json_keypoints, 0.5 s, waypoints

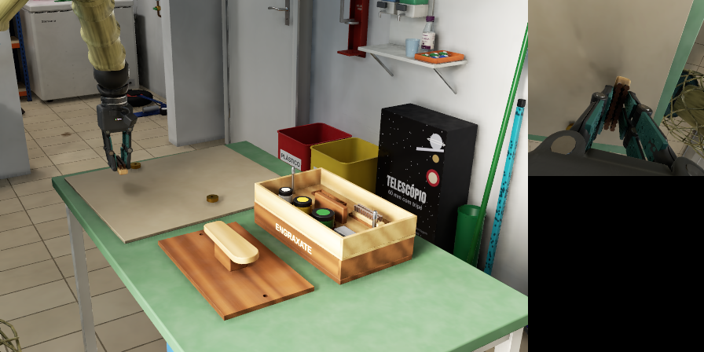R 558 -33 82, -1 -1 -100, -100 -5 1, 21. Camera 290 -1533 633, 38 85 -37, 91 -41 0
{"arm": {"points": [559.4, -31.9, 202.0, 578.3, -32.4, 81.7, 537.2, -34.4, 82.3]}}

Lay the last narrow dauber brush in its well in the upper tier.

{"arm": {"points": [695.5, -169.6, 242.2, 709.8, -169.2, 122.0, 678.4, -171.6, 122.4]}}
